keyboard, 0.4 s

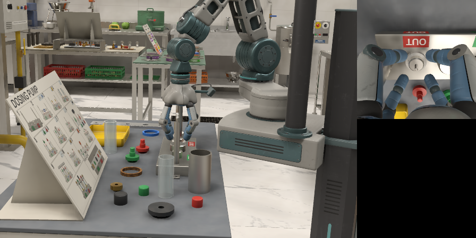R 11 397 1443, 0 100 -1, -73 -1 -68, 51, tips 0 -35 157, 35 0 157, 0 35 158, -35 0 157. Base. Camera 463, 1 24 97, 100 -3 0

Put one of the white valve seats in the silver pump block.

> r40 z19 thumb 0 -5 0 index 5 0 0 middle 0 5 0 ring -5 0 0
